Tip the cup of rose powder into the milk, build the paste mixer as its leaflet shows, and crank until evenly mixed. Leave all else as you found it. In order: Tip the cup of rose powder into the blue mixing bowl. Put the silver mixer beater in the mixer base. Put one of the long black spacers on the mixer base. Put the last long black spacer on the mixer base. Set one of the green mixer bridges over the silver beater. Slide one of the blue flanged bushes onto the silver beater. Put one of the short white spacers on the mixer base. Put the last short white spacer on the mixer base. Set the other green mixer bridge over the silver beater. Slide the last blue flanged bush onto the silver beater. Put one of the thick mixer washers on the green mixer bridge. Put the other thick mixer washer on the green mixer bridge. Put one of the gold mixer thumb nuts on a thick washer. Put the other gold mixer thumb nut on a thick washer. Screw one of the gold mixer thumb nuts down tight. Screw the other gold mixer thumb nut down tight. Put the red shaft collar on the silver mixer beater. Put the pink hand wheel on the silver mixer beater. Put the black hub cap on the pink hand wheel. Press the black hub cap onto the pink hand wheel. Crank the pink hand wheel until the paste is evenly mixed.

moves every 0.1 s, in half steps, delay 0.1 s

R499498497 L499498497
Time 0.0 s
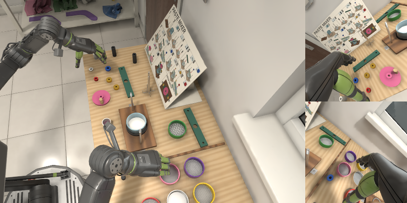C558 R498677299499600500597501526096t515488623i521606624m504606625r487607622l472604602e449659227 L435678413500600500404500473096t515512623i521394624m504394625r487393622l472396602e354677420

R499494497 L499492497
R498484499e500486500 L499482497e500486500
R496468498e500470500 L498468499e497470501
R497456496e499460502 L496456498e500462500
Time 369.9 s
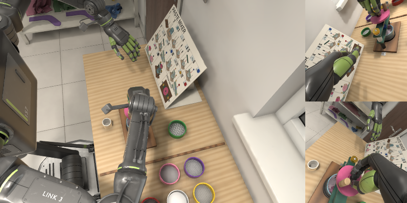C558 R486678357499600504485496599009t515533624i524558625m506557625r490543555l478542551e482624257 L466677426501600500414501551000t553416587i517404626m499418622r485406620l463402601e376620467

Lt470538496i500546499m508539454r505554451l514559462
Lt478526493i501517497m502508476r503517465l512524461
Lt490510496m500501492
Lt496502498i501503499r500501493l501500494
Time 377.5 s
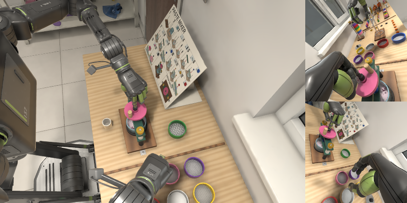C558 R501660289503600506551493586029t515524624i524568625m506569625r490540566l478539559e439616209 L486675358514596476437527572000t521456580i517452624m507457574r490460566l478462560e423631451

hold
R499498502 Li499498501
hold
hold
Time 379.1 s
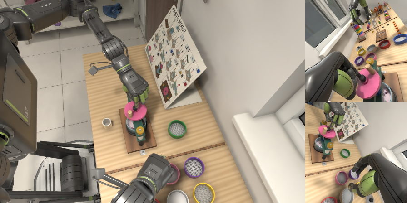C558 R502660290503600506551493586029t515524624i524568625m506569625r490540566l478539559e440616209 L488675358516595474438530572000t521456580i517453624m507457574r490460566l478462560e423632451

hold
Li500501500
hold
Li500501500
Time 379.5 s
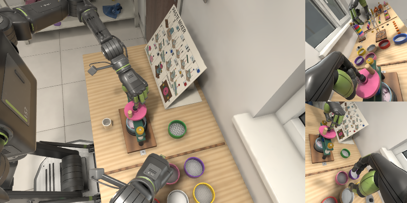C558 R501660289503600506551493586029t515524624i524568625m506569625r490540566l478539559e439616209 L488675358517595474438530572000t521456580i517452625m507457574r490460566l478462560e423632451

hold
Li500499500
hold
hold
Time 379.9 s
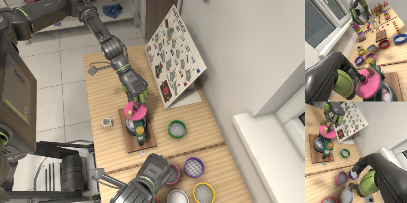C558 R501660290503600506551493586029t515524624i524568625m506569625r490540566l478539559e439616209 L488675358517595474438530572000t521456580i517453624m507457574r490460566l478462560e423632451

Li499497501
hold
hold
Li500499500
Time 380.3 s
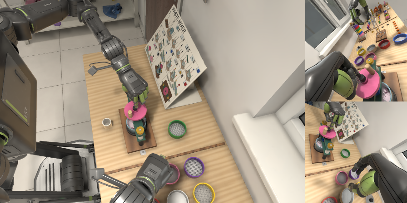C558 R501660290503600506551493586029t515524624i524568625m506569625r490540566l478539559e439616209 L488675358517595474438530572000t521456580i517452625m507457574r490460566l478462560e423632451

hold
hold
Li499497501
Li499498501
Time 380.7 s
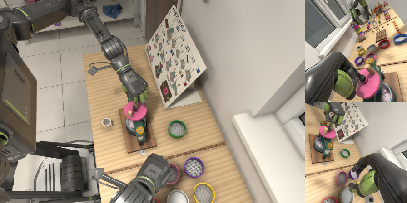C558 R502660289503600506551493586029t515524624i524568625m506569625r490540566l478539559e439616209 L488675358517595474438530572000t521456580i517453624m507457574r490460566l478462560e423632451

Li499497501
hold
hold
hold
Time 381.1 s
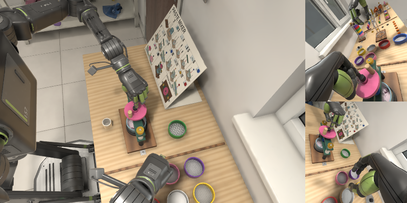C558 R501660290503600506551493586029t515524624i524568625m506569625r490540566l478539559e439616209 L488675358517595474438530572000t521456580i517451625m507457574r490460566l478462560e423632451

Li500499500
hold
Li500499500
Li500500501
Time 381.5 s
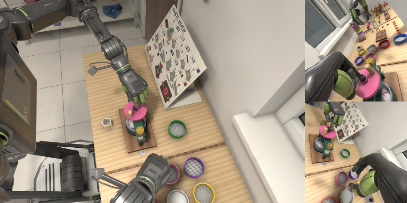C558 R502660289503600506551493586029t515524624i524568625m506569625r490540566l478539559e439616209 L488675358517595474438530572000t521456580i517451625m507457574r490460566l478462560e423632451

Li500501500
Li500502499
Li500499500
hold
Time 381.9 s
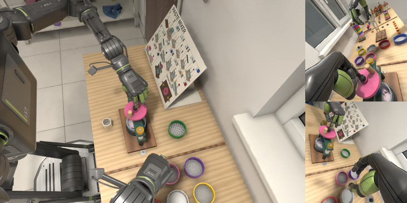C558 R502660289503600506551493586029t515524624i524568625m506569625r490540566l478539559e439616209 L488675358517595474438530572000t521456580i517453624m507457574r490460566l478462560e423632451

hold
hold
Li499497501
hold
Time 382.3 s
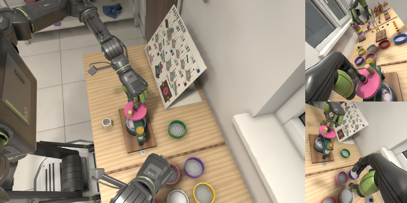C558 R501660290503600506551493586029t515524624i524568625m506569625r490540566l478539559e439616209 L488675358517595474438530572000t521456580i517453624m507457574r490460566l478462560e423632451

Li499497501
hold
hold
hold
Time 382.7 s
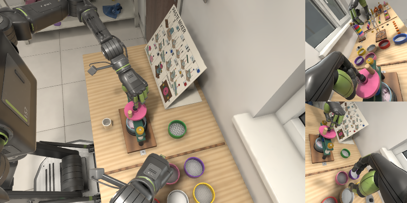C558 R501660290503600506551493586029t515524624i524568625m506569625r490540566l478539559e439616209 L488675358517595474438530572000t521456580i517451625m507457574r490460566l478462560e423632451

hold
hold
Li500499500
hold
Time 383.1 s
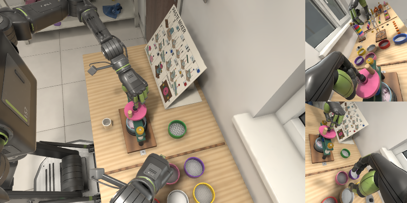C558 R501660290503600506551493586029t515524624i524568625m506569625r490540566l478539559e439616209 L488675358516595474438530572000t521456580i517451625m507457574r490460566l478462560e423632451

Li500499500
Li500501500
hold
Li500502500
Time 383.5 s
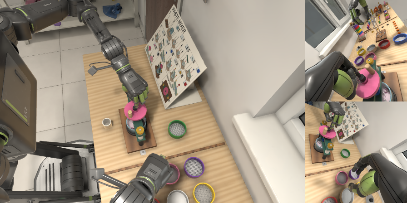C558 R501660290503600506551493586029t515524624i524568625m506569625r490540566l478539559e439616209 L488675358517595474438530572000t521456580i517452625m507457574r490460566l478462560e423632451

Li500499500
Li500499500
Li500501500
hold
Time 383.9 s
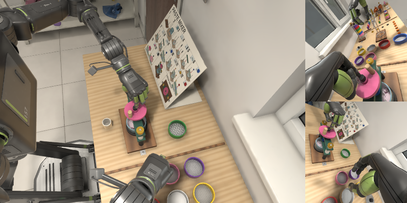C558 R502660289503600506551493586029t515524624i524568625m506569625r490540566l478539559e439616209 L488675358517595474438530572000t521456580i517452624m507457574r490460566l478462560e423632451

Li500501500
hold
hold
Li500499500
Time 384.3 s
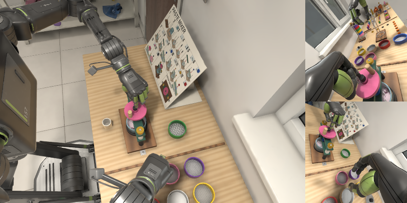C558 R501660289503600506551493586029t515524624i524568625m506569625r490540566l478539559e439616209 L488675358517595474438530572000t521456580i517452625m507457574r490460566l478462560e423632451

hold
Li500499500
Li499498501
Li500499500
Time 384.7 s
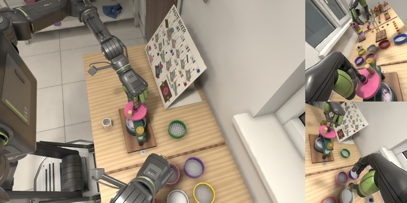C558 R502660289503600506551493586029t515524624i524568625m506569625r490540566l478539559e439616209 L488675358517595474438530572000t521456580i517453624m507457574r490460566l478462560e423632451

Li499497501
hold
hold
hold
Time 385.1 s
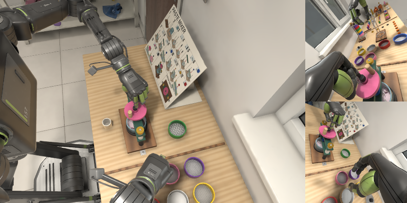C558 R501660290503600506551493586029t515524624i524568625m506569625r490540566l478539559e439616209 L488675358517595474438530572000t521456580i517452625m507457574r490460566l478462560e423632451

hold
hold
Li500499500
hold
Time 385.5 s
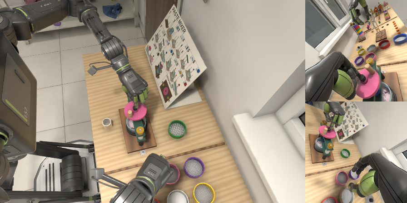C558 R501660290503600506551493586029t515524624i524568625m506569625r490540566l478539559e439616209 L488675358516595474438530572000t521456580i517452625m507457574r490460566l478462560e423632451

Li500499500
Li499497501
hold
hold
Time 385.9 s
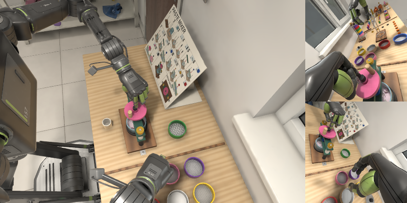C558 R502660289503600506551493586029t515524624i524568625m506569625r490540566l478539559e439616209 L488675358517595474438530572000t521456580i517452624m507457574r490460566l478462560e423632451

hold
hold
Li500499500
hold
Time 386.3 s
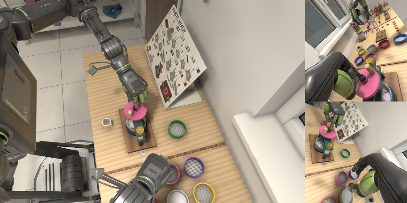C558 R501660290503600506551493586029t515524624i524568625m506569625r490540566l478539559e439616209 L488675358516595474438530572000t521456580i517451625m507457574r490460566l478462560e423632451

hold
Li499497501
hold
hold
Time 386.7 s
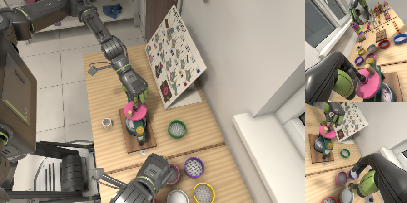C558 R502660289503600506551493586029t515524624i524568625m506569625r490540566l478539559e439616209 L488675358517595474438530572000t521456580i517452625m507457574r490460566l478462560e423632451

hold
L500496494501500502500
L504492485503500503500
L509490473503500505500i500499500
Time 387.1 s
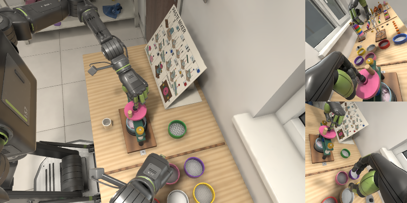C558 R501660290503600506551493586029t515524624i524568625m506569625r490540566l478539559e439616209 L488675357515596475437528572000t521456580i517451625m507457574r490460566l478462560e425632450

L512490470505500505500i500501500
L510502480
L505514489i500501500
L501518496
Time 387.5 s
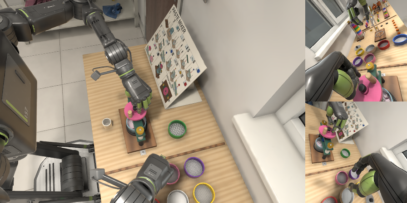C558 R502660289503600506551493586029t515524624i524568625m506569625r490540566l478539559e439616209 L491675352512597478436525573000t521456580i517451625m507457574r490460566l478462560e430631446

L496512499
L485506494
L472500490
L460496496
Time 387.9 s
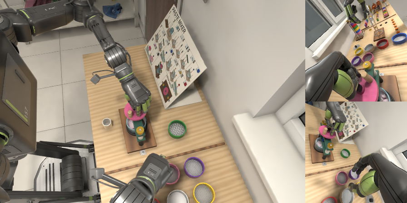C558 R502660290503600506550493586029t515524624i524568625m506569625r490540566l478539559e439616209 L489678350513597477436525573000t521456580i517452625m507457574r490460566l478462560e430634445

L452498508
L452498524e468494527
L460498543
L482498561
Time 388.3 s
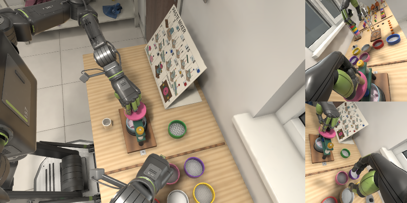C558 R501660289503600506551493586029t515524624i524568625m506569625r490540566l478539559e439616209 L480678353513597478436526573000t521456580i517451625m507457574r490460566l478462560e425634449

L506498572i500501500
L538498558
L566498532
L570500492
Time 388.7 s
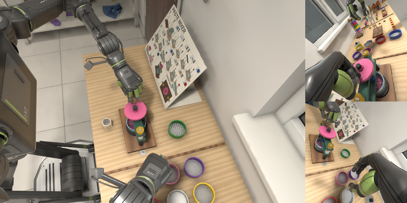C558 R501660290503600506551493586029t515524624i524568625m506569625r490540566l478539559e439616209 L484678366513597477437525573000t521456580i517452624m507457574r490460566l478462560e417630456

L559498458
L526498432e557500457
L491496425e543504464
L453496442
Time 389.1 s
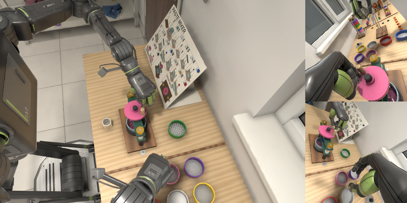C558 R502660289503600506551493586029t515524624i524568625m506569625r490540566l478539559e439616209 L493678354512597478437525573000t521456580i517453624m507457574r490460566l478462560e430630446

L429498471
L425498511
L436498545i500501500
L467498568
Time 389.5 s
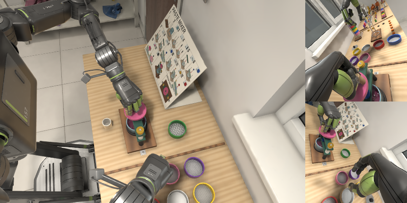C558 R501660290503600506550493586029t515524624i524568625m506569625r490540566l478539559e439616209 L479678355513597478436526573000t521456580i517451625m507457574r490460566l478462560e422633451

L503500573i500501500
L543498557
L568498533
L570498492e549492470
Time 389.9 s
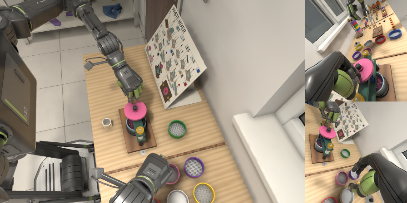C558 R501660290503600506551493586029t515524624i524568625m506569625r490540566l478539559e439616209 L486678367513597477437525573000t521456580i517453624m507457574r490460566l478462560e419628455

L559498458e563496457
L526498434
L490498427
L453496442
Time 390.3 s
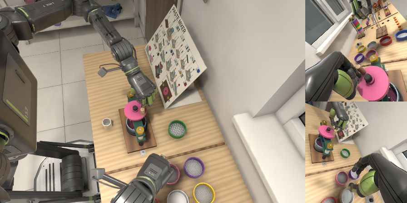C558 R502660289503600506551493586029t515524624i524568625m506569625r490540566l478539559e439616209 L493678354512597478437525573000t521456580i517453624m507457574r490460566l478462560e430629446

L429496471
L425498511
L436500545
L467498568
